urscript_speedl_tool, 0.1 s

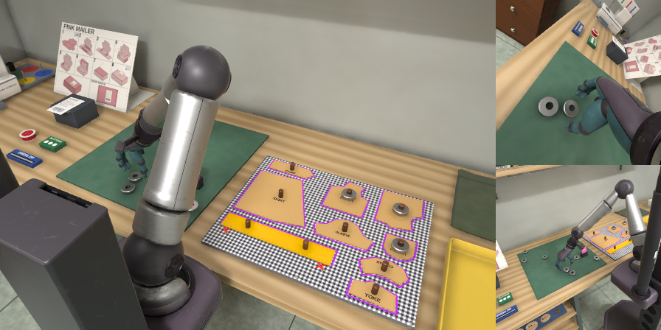R -354 701 881, 0 100 0, -84 0 54, 60, tips 15 9 124, 24 84 125, 6 84 125, -10 40 66, -21 39 60. Base. Camera 746, -1 61 79, 100 1 0

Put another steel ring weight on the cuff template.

speedl(in_tool([-0.003, 0.004, 0.052, 0.00, 0.00, 0.00]), a=5)
rq_move(103)
set_thumb([0.000, 0.033, 0.001])
set_index([0.000, -0.030, 0.000])
set_middle([0.001, -0.036, 0.001])
set_ring([0.000, 0.000, 0.000])
set_little([0.000, 0.000, 0.000])
set_base([0.000, 0.000, 0.00])
